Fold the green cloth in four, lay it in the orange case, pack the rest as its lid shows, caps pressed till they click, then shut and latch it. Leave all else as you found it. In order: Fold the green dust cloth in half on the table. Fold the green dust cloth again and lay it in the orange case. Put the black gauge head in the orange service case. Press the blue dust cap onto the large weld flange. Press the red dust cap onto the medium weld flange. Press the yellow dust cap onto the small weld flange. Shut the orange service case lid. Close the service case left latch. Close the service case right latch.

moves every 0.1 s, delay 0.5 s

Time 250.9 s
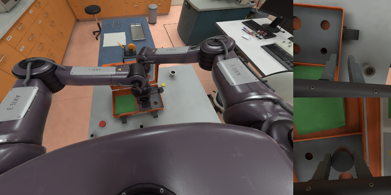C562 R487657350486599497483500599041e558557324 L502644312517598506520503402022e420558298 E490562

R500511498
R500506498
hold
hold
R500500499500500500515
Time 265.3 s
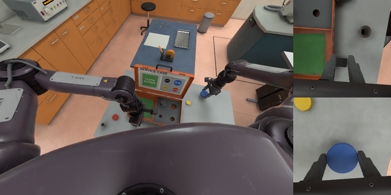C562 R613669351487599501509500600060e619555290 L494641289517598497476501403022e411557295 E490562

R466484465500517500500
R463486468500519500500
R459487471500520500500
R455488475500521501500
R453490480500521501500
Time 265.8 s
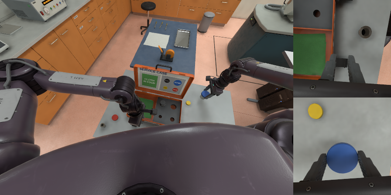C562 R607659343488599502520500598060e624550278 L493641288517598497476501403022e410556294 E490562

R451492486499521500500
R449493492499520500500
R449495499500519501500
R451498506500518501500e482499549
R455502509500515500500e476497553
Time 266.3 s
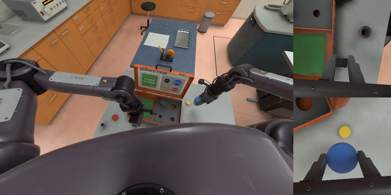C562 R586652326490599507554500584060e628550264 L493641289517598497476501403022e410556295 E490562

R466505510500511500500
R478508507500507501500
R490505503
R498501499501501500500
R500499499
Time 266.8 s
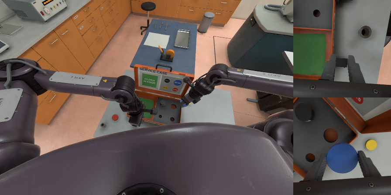C562 R559649323493599510581500558060e622550282 L493641289517598497476501403022e410556295 E490562

hold
hold
hold
R499499500
hold
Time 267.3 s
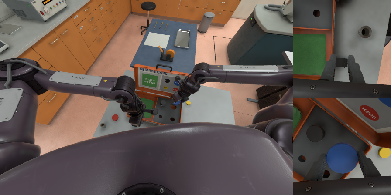C562 R549652326494599511588500548060e615550294 L493641288517598497476501403022e410556295 E490562

hold
hold
R501509496
R502518493499500500500
R502521493
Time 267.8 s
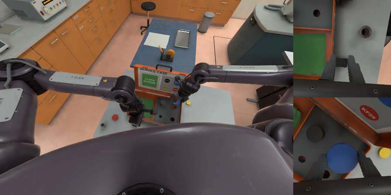C562 R549653327494599511588500548060e615551294 L493641289517598497476501403022e410556294 E490562

R502519495
R501516497
R499513498
R499512499500500499500
R499510499
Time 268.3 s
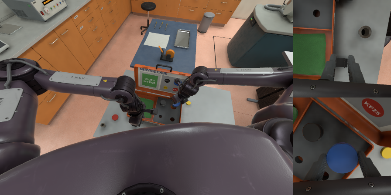C562 R549658325494599510588501548060e615552295 L493641289517598497476501403022e410556295 E490562

R500506499
hold
hold
R499500499500500500515
R499499499
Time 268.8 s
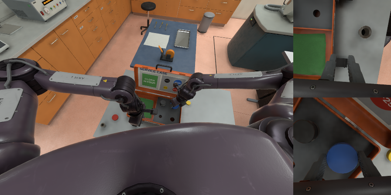C562 R550667325494599510588500548060e613556296 L493641289517598497476501403022e410556295 E490562

hold
hold
hold
hold
hold
hold
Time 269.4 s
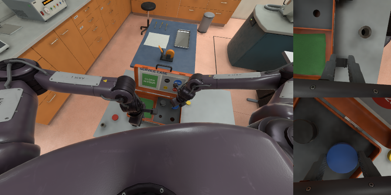C562 R550668325494599510588500548060e612556297 L493641289517598497476501403022e410556295 E490562

hold
hold
R500499498
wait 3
R499489499
R499479500
R496473502501497500500e503489498
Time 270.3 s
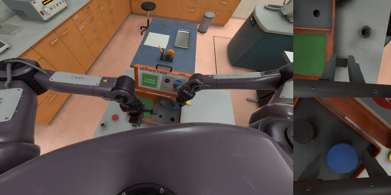C562 R550668324494599510588500548075e613556297 L493641289517598497476501403022e410556295 E490562

R492471503501493500500e500489501
R491475504500493500500e497491504
R491482505500495500500
R495491503
R498497500
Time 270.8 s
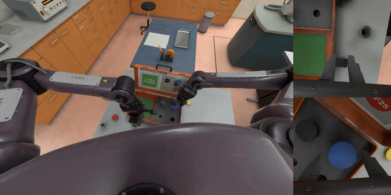C562 R550662325494599510587500549075e614555295 L493641289517598497476501403022e410556295 E490562

hold
hold
B500501500
B496506500
B489517500
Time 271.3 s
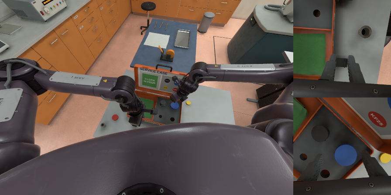C562 R547652327493599510582500557075e614550296 L493641289517598497476501403022e410556295 E490562

B482529500
B477539500
B472546500
B469550499
B469551499
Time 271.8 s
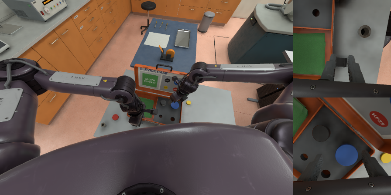C563 R546653326493599510583501556075e613550296 L493641288517598496476501403022e410556294 E490562

B470549499
B473543500
B478535500
B485526500
B492515500
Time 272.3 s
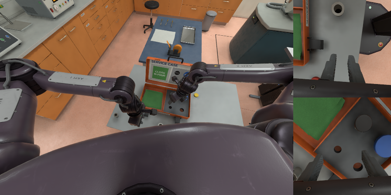C562 R546652327493599510582500557075e616550299 L493641288517598497476501403022e413556297 E490562

hold
hold
hold
hold
hold
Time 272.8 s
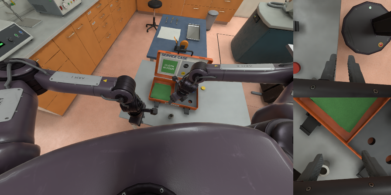C562 R547652328493599511583500556075e616550298 L494641289518598497476501403022e412556297 E490562

hold
hold
hold
hold
hold
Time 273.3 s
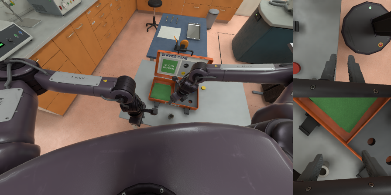C562 R546652327493599510583500556075e613550295 L493641288517598496476501403022e410556294 E490562

R487499501500496500500
R472499504500492500500
R460501507501487500500
R453502509501482500500
R450502510500479500500e460500534
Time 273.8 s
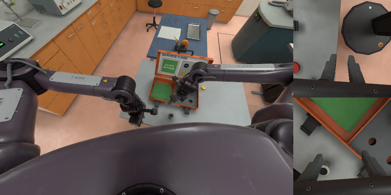C562 R546652327493599510583500556075e613550296 L493641289517598497476501403022e410556294 E490562

R449502509500477501500e456501530
R448503509501476501500e455503526
R448505509501475501500e452503523
R449506509501476501500
R450508509500477501500
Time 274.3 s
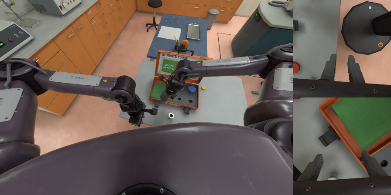C562 R528653331490599509567500574075e602552308 L493641289517598497476501403022e410556294 E490562

R452511508500479501500
R457514508501482501500
R469516505501487500500
R482515502501492500500
R493509500
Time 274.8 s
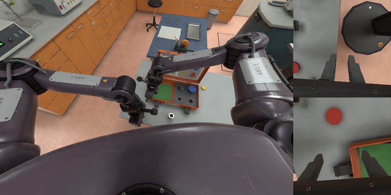C562 R499656336486599504526500596075e577552321 L494641288517598497476501403022e411556295 E490562

hold
R501499499500500501500
hold
hold
R499510499500500500493e491504500
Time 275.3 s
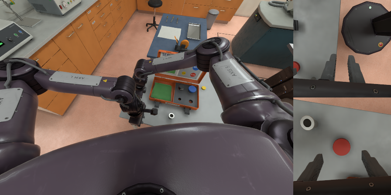C562 R482664339485599500500500600075e556558324 L494641288517598497476501403022e411556294 E490562

R497521499
R496525498
R497523499
R498519499
R498514499
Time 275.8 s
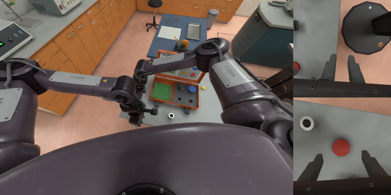C562 R482665339484599500500500600075e556559324 L494641288517598497476501403022e411556295 E490562

R499507499
hold
hold
hold
hold
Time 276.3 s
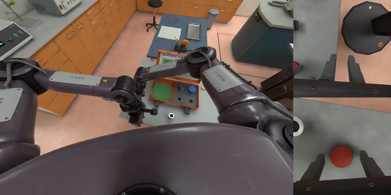C562 R480677339485599500500500600068e550565322 L494641288517598497476501403022e411556294 E490562

hold
R501499499
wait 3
R500499499500500500460
R500499499500500500460
R500500499500500500460
hold
R501499499500500500460
R501499499500500500490
R500499499500500500490
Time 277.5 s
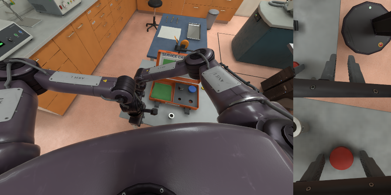C562 R480678339485599500500500600068e550567322 L494641288517598497476501403022e411556295 E490562

R500499500501500500490
hold
R501499499500500500500
hold
hold
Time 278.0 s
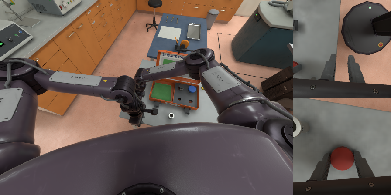C562 R480679339485599500500500600045e550567322 L494641288517598497476501403022e411556295 E490562

R501494499
R503483499500501500500
R510474496500503500500
R521469492500506500500e525480504
R532469489500509500500
R540474485500511500500
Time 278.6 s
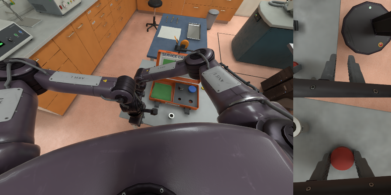C562 R480678339485599500500500600045e550567322 L494641288517598497476501403022e411556294 E490562

R544481481499513500500
R545485478499514500500
R545488476500514500500e544493484
R544490475500514499500e543492482
R544492474500514499500e540495478
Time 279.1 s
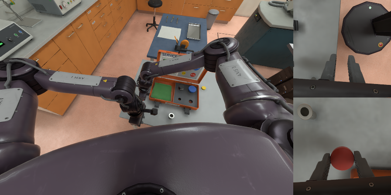C562 R491664336485599502511499599045e563558323 L494641288517598497476501403022e411556294 E490562

R544494472499513500500e541495473
R541496471499512500500e540498470
R539499470500511500500e537499467
R533502473500509499500e530500471
R522505480500506500500
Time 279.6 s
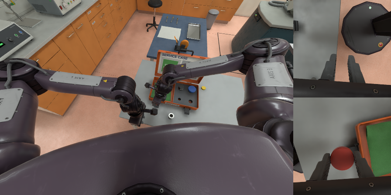C562 R516657324486599506538500593045e589554316 L493641288517598497476501403022e411556295 E490562

R512505487500503500500
R504503494
hold
hold
R500499499
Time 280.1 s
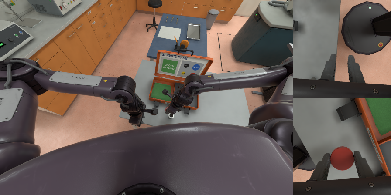C562 R537656310487599509556500583045e610552300 L493641289517598497476501403022e410556295 E490562

R503504497500500499500
R507515493499500498500
R508520492499500498500
R505519494499500499500e499511499
R503515496e499511498
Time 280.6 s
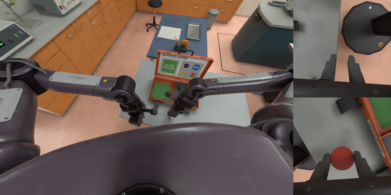C562 R539657308487599509557500582045e614553296 L493641289517598497476501403022e410556295 E490562

R501511497
R500509498
R500510499
R500508499
hold
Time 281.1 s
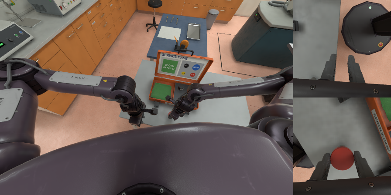C562 R542666305490599507557500582045e613557295 L493641289517598497476501403022e410556295 E490562

hold
R501494499
R502484500
R506477505500496500500
R513476510500491500500
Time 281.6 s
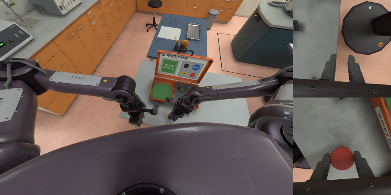C562 R543670305489599507557500582045e613559296 L493641289517598497476501403022e410556295 E490562

R523477518500485500500
R531479523500481500500
R535482526501478500500
R536485527501476500500
R536487528500476499500
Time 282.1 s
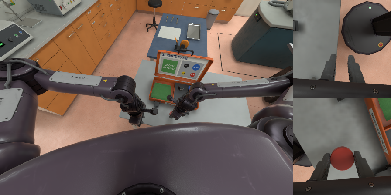C562 R545663307489599506553500585045e616556292 L493641289517598497476501403022e410556295 E490562

R536489528500477499500
R535493527500479500500
R533498525501482500500
R525504518501486500500
R515508510500491499500e496499511
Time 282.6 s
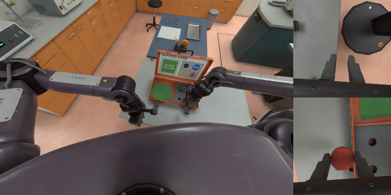C562 R563653321487599502516500599045e623551279 L493641289517598497476501403022e410556295 E490562

R506506504e496498509
Re498498505
R499499499501500500500
hold
hold
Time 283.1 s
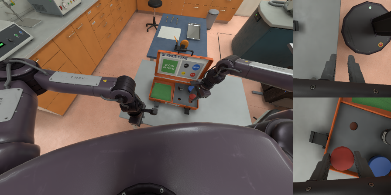C562 R579653334487599497483500598045e623550279 L493641289517598497476501403022e410556294 E490562

hold
hold
hold
R498499499
hold
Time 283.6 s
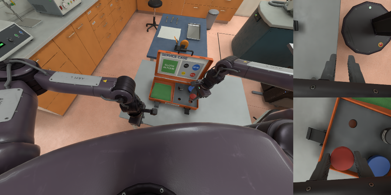C562 R580654335487599498481500598045e623549281 L493641289517598497476501403022e410556295 E490562

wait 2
R505508499
R510517499
R509520499
R505519500
R502516499
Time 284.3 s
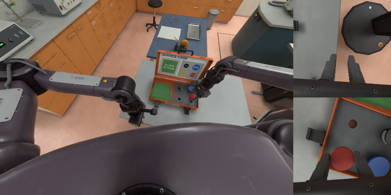C562 R580654335487599498481500598045e623549281 L493641289517598497476501403022e410556295 E490562

R500513499
R499511499
R499510499
R500506499
hold
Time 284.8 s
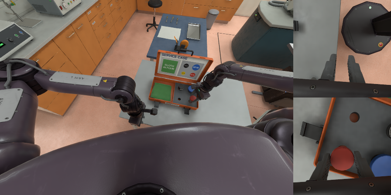C562 R584663336487599498481500598045e621551283 L493641289517598497476501403022e410556295 E490562

hold
R499499499500500500515
hold
hold
hold
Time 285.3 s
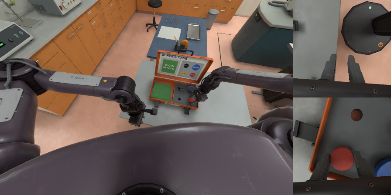C562 R584669336487599498481500598045e620553285 L493641289517598497476501403022e410556295 E490562

hold
hold
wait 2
R500488499
R502477500500502500500
R509475507500506501500
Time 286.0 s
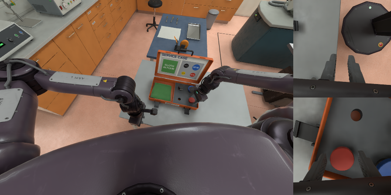C562 R584669336487599498481500598060e620553286 L493641289517598497476501403022e410556294 E490562

R518478514500511502500
R528484522500516503500
R535490528500519504500
R537494530500522505500
R538497530501523505500
R538501530501523504500e490502517
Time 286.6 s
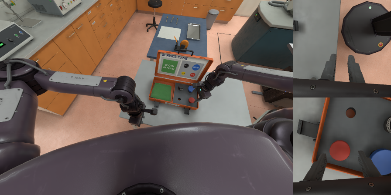C562 R587661338486599499487500599060e622551282 L493641289517598497476501403022e410556295 E490562

R538504529501523504500e488505522
R536507529502521503500e486510524
R532512525502518502500e483514523
R522514518502512501500
R512514510502507501500
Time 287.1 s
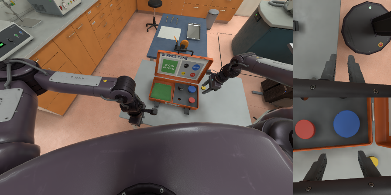C562 R607657354478597506527500596060e621551283 L493641288517598497476501403022e410556294 E490562

R504508504501504500500
hold
R499499498
hold
R499500499501500500497
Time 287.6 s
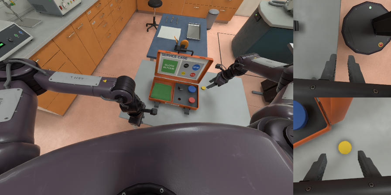C562 R623663368476596515556501583060e614556294 L493641288517598497476501403022e410556294 E490562

R496509500501500500497
R493519501500500500500
R492523502
R493522503
R495518502
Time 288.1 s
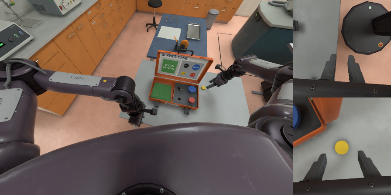C562 R624665369476596517558500581060e612559296 L493641288517598497476501403022e410556294 E490562

R496513501
R497506500
hold
hold
hold
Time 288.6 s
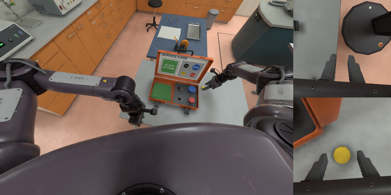C562 R621676371476596516558501581057e607566299 L493641288517598497476501403022e410556294 E490562

hold
R499497498
R499497497
hold
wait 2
R498498498500500500460
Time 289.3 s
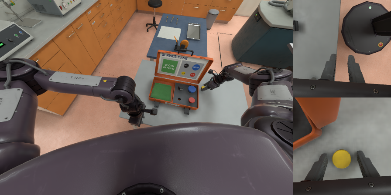C562 R620679372476596517558500581057e604569301 L493641288517598497476501403022e410556294 E490562

R498498498500500500460
R499498498500500500460
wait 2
R499499498500500500460
R499499498500500500490
R499499498500500500490
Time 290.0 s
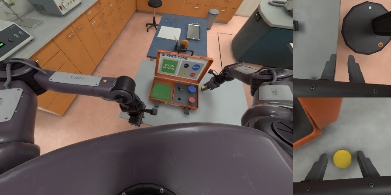C562 R620678371476596517558500581057e605569301 L493641288517598497476501403022e410556294 E490562

R499499499500500500490
hold
hold
hold
hold
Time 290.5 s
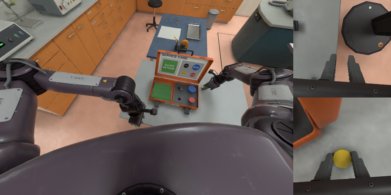C562 R620678371476596517558500581035e605569301 L493641288517598497476501403022e410556294 E490562

hold
R500493497
R501483495
R497474490500498500500
R488469481500495500500
R477470474500493500500
R467476470500492500500
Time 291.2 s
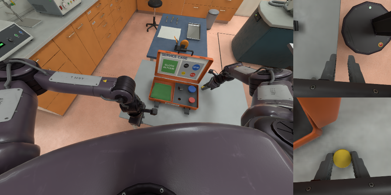C562 R621678371476596516558501581035e604569301 L493641288517598497476501403022e410556294 E490562

R459482471500491500500
R455486473500491500500
R452489475500490501500
R452491477499489501500
R451492479499489500500
